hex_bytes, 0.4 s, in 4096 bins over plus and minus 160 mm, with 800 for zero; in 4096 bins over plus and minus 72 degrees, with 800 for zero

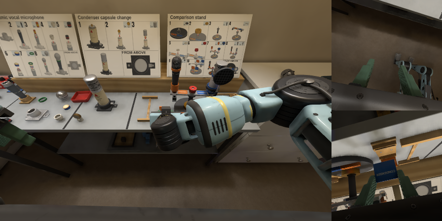R -1 377 318, -2 58 82, -100 -2 -1, 45. L -370 251 123, 0 100 0, 100 0 3, 52. Base. Head 1 49. Camera 462, 0 75 66, 100 0 0

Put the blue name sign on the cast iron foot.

7443738CC824802819AEA80080080080080080086B800800800800800
